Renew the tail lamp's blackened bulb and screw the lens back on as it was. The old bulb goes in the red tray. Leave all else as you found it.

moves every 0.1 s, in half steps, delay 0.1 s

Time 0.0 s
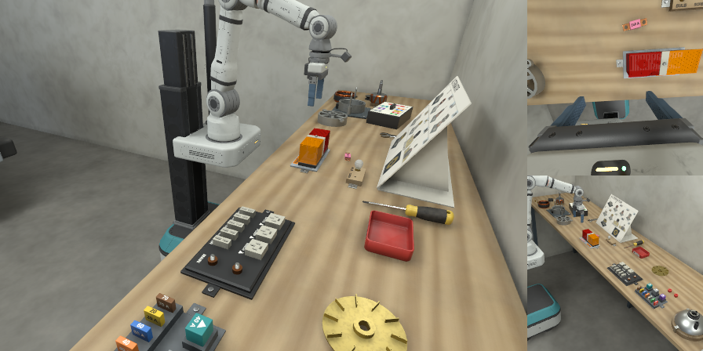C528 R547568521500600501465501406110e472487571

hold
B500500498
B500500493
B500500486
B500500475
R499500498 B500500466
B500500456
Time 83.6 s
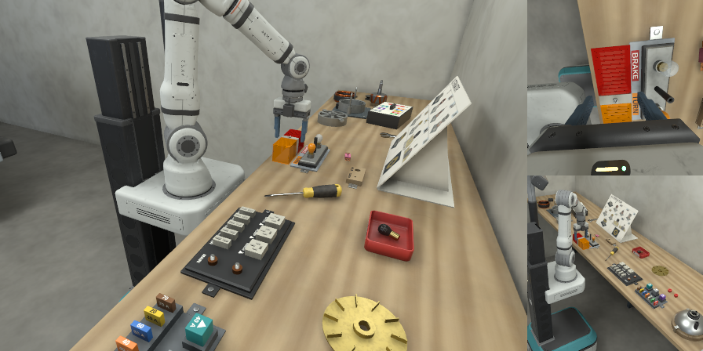C528 R525596496500600500593500462079e453485468

R500514500500500500497
hold
R500500500500500500497
hold
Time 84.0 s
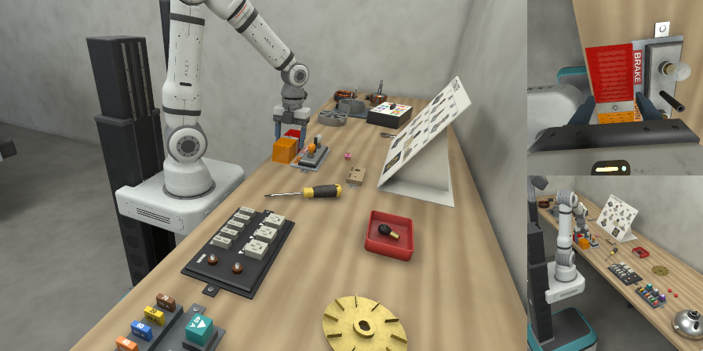C528 R525600496499600500592501462073e456486469

R500500500500500500497
hold
R500500500500500500497
hold
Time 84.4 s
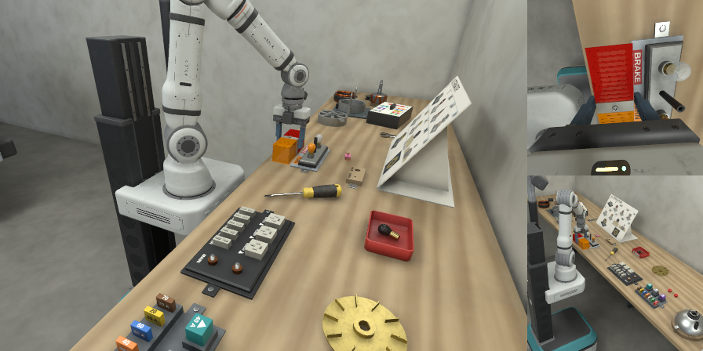C528 R525600496499600500592501462067e456486469

R500500500500500500497
hold
R500500500500500500497
hold
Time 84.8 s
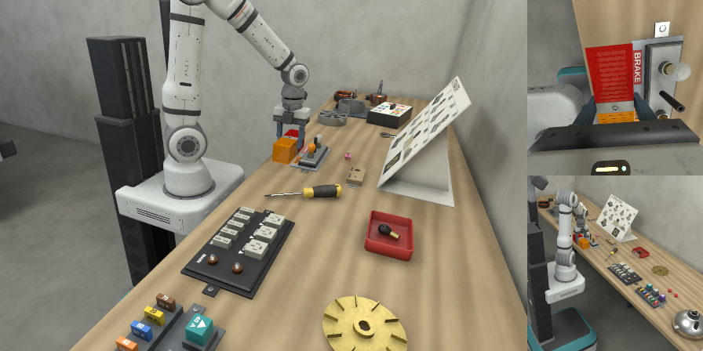C528 R525600496499600500592500462061e456486469

R500500500500500500497
hold
R500500500500500500497
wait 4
R500480500
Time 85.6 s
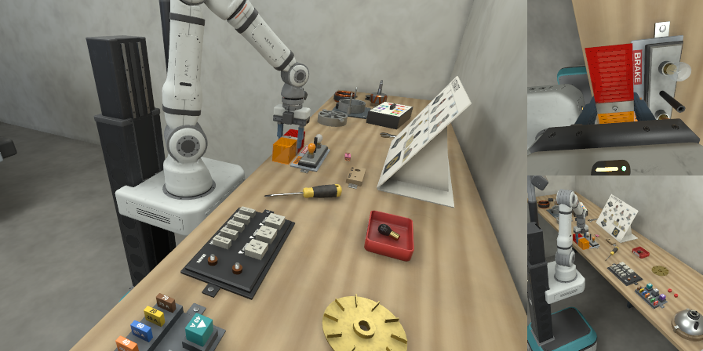C528 R525600496499600500592501462057e456486469

R500456500
R500426500
R505406497
R526408489
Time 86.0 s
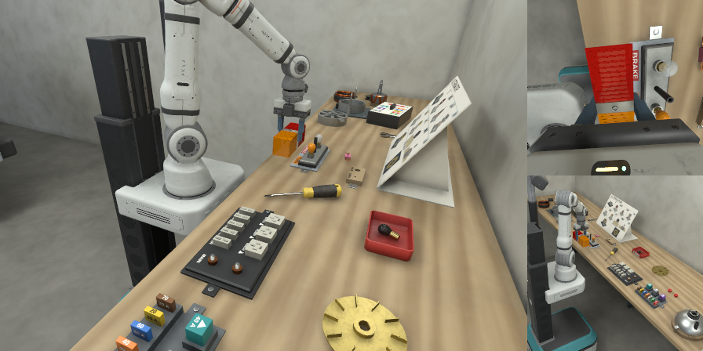C528 R525592496500600500592500462057e451485467

R552426479
R580460470
R590494464
R569538471499500498500
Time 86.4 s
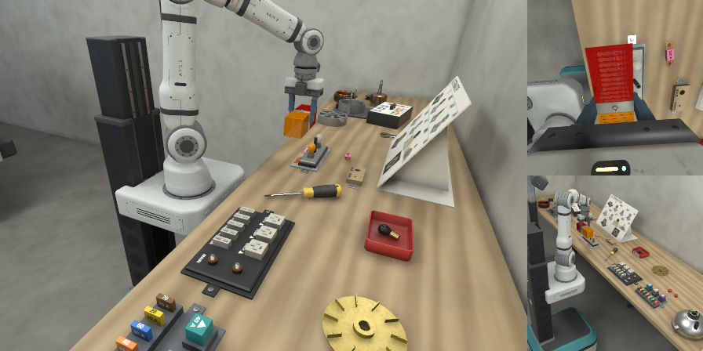C528 R535576492499600500592501462057e452485467

R539568484
R515566494
R503550498
R500524500
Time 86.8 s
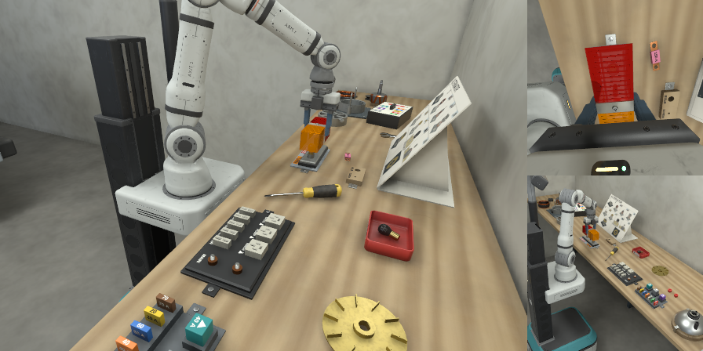C528 R545587488500600500592500462057e464487469

R498508501
hold
hold
R500504500
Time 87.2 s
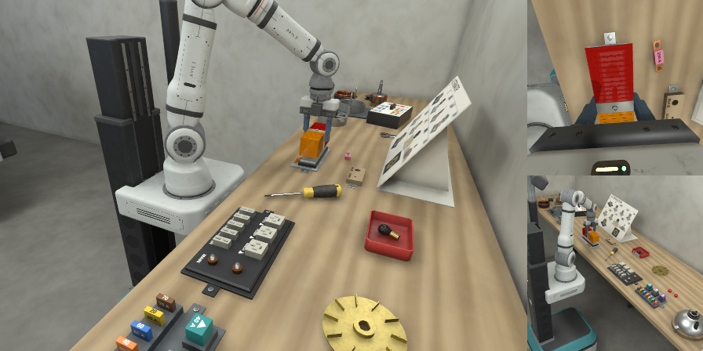C528 R545590488500600500592500462057e466487469

R500508500
R500512500
R500514500500498500500
R500516500
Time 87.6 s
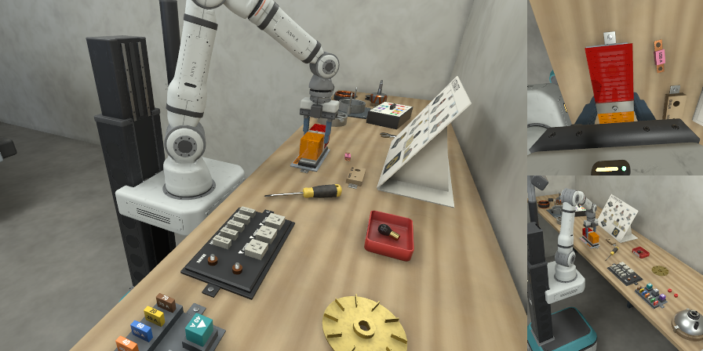C528 R545592488500600500592500462057e466487470

R500514500
R498512501
R498510501
hold
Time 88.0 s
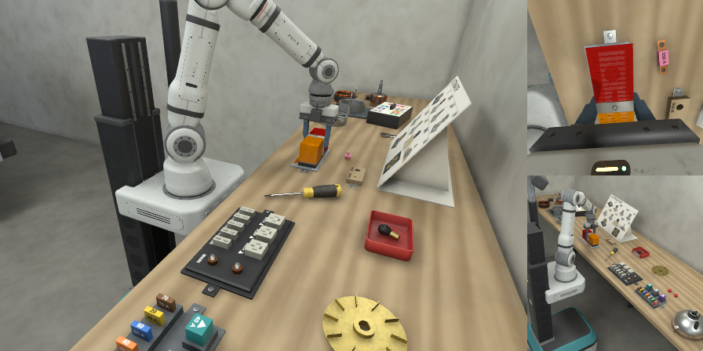C528 R545595488500600500593500462057e468488470

hold
R500500500
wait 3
R500500500500500500519
hold
hold
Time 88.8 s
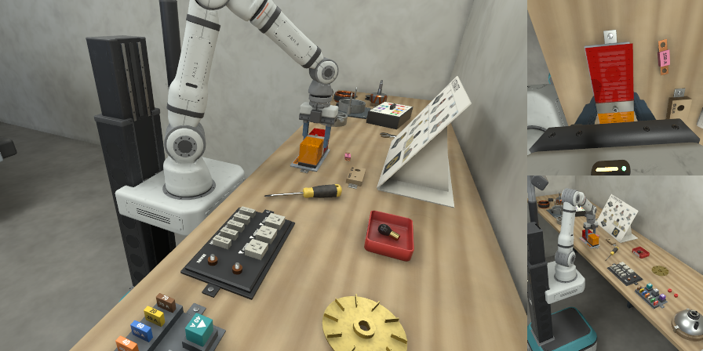C528 R545596488500600500593500463058e468488470

hold
hold
hold
R500492500500500500503
R500476500
